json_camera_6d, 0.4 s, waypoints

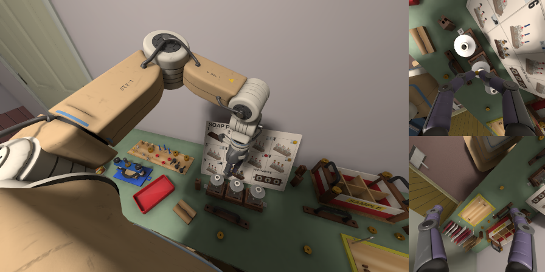R 408 244 126, 1 74 67, -38 -62 69, 126, tips 0 -74 146, 0 74 147. L 108 136 518, 0 74 67, 75 -44 49, 5, tips 0 11 145, 0 -10 146. Base. Head 38 42. Camera 622, 0 -74 -67
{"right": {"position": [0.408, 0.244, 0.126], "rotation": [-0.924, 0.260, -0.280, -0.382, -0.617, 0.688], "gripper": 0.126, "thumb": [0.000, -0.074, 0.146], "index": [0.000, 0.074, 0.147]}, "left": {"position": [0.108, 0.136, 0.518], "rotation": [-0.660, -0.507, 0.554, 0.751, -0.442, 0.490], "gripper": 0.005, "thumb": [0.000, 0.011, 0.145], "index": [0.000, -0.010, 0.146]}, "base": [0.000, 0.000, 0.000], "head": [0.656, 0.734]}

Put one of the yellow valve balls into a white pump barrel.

{"right": {"position": [0.408, 0.244, 0.126], "rotation": [-0.924, 0.259, -0.280, -0.382, -0.619, 0.687], "gripper": 0.126, "thumb": [0.000, -0.074, 0.146], "index": [0.000, 0.074, 0.147]}, "left": {"position": [0.137, 0.170, 0.526], "rotation": [-0.616, -0.528, 0.585, 0.788, -0.416, 0.454], "gripper": 0.000, "thumb": [0.000, 0.009, 0.145], "index": [0.000, -0.007, 0.145]}, "base": [0.000, 0.000, 0.000], "head": [0.656, 0.734]}
